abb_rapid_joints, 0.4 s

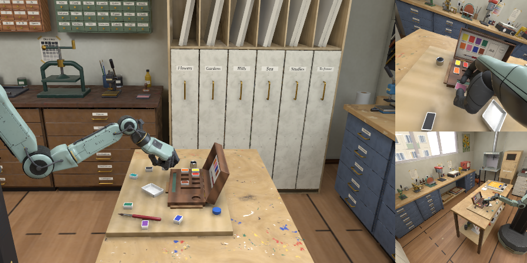R joints 66 16 96 -10 -73 43, 331 -579 71, 30 -7 -95, -23 -97 0, 7, tips 22 37 129, 24 72 131, 8 54 76, -13 51 68. Torso joints 714. Base. Camera -943 -662 713, 94 -4 -35, -4 -100 1
MoveAbsJ [66.3,16.0,96.4,-9.9,-73.0,42.6], vmax, fine, tool0;
g_MoveTo 7.1;
Set_thumb [22.4,36.6,129.1];
Set_index [24.4,72.0,131.0];
Set_middle [8.2,53.6,76.0];
Set_ring [-13.4,51.2,68.0];
Set_torso [714.0];
Set_base [0.0,0.0,0.0];

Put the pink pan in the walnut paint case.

MoveAbsJ [62.6,19.4,91.4,-22.7,-77.1,62.3], vmax, fine, tool0;
g_MoveTo 0.0;
Set_thumb [22.4,42.4,126.9];
Set_index [25.1,67.2,128.8];
Set_middle [8.2,53.5,76.2];
Set_ring [-13.4,50.4,68.4];
Set_base [-0.1,0.0,0.0];
